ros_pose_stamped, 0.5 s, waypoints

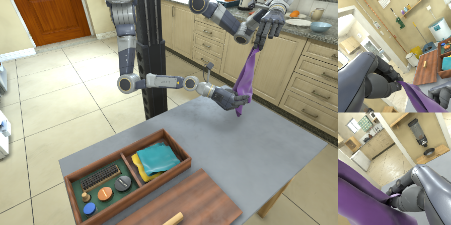R 568 91 173, 30 91 -28, 95 -31 1, 0, tips 16 39 126, 24 48 125, 9 50 126, -10 41 57, -22 42 51. L 543 124 382, 23 -46 -86, -39 76 -51, 0, tips 15 -44 125, 24 -52 126, 6 -48 126, -10 -43 56, -22 -42 51. Base. Camera 954 -519 654, -65 39 -65, 53 84 -3
right_pose: {position: {x: 0.5685, y: 0.0908, z: 0.1727}, orientation: {x: -0.645, y: -0.471, z: -0.489, w: 0.350}}
right_gripper: {position: 0.0000}
right_thumb: {thumb_x: 0.0157, thumb_y: 0.0395, thumb_z: 0.1259}
right_index: {index_x: 0.0243, index_y: 0.0484, index_z: 0.1251}
right_middle: {middle_x: 0.0086, middle_y: 0.0501, middle_z: 0.1264}
right_ring: {ring_x: -0.0096, ring_y: 0.0414, ring_z: 0.0566}
right_little: {little_x: -0.0218, little_y: 0.0416, little_z: 0.0513}
left_pose: {position: {x: 0.5430, y: 0.1242, z: 0.3822}, orientation: {x: -0.227, y: 0.937, z: -0.260, w: 0.060}}
left_gripper: {position: 0.0000}
left_thumb: {thumb_x: 0.0149, thumb_y: -0.0438, thumb_z: 0.1249}
left_index: {index_x: 0.0245, index_y: -0.0518, index_z: 0.1261}
left_middle: {middle_x: 0.0055, middle_y: -0.0478, middle_z: 0.1258}
left_ring: {ring_x: -0.0101, ring_y: -0.0431, ring_z: 0.0559}
left_little: {little_x: -0.0217, little_y: -0.0415, little_z: 0.0510}
base: {forward: 0.0000, left: 0.0000, turn_left: 0.000}

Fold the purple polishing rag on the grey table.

right_pose: {position: {x: 0.5636, y: 0.0426, z: 0.1886}, orientation: {x: -0.666, y: -0.533, z: -0.407, w: 0.327}}
right_thumb: {thumb_x: 0.0162, thumb_y: 0.0593, thumb_z: 0.1182}
right_index: {index_x: 0.0213, index_y: 0.0400, index_z: 0.1213}
right_middle: {middle_x: 0.0057, middle_y: 0.0402, middle_z: 0.1210}
right_ring: {ring_x: -0.0098, ring_y: 0.0437, ring_z: 0.0554}
right_little: {little_x: -0.0212, little_y: 0.0408, little_z: 0.0519}
left_pose: {position: {x: 0.5269, y: 0.1298, z: 0.3709}, orientation: {x: -0.285, y: 0.926, z: -0.235, w: 0.073}}
left_thumb: {thumb_x: 0.0165, thumb_y: -0.0588, thumb_z: 0.1193}
left_index: {index_x: 0.0221, index_y: -0.0437, index_z: 0.1222}
left_middle: {middle_x: 0.0052, middle_y: -0.0410, middle_z: 0.1221}
left_ring: {ring_x: -0.0102, ring_y: -0.0433, ring_z: 0.0557}
left_little: {little_x: -0.0210, little_y: -0.0405, little_z: 0.0524}
base: {forward: 0.0000, left: 0.0002, turn_left: 0.000}
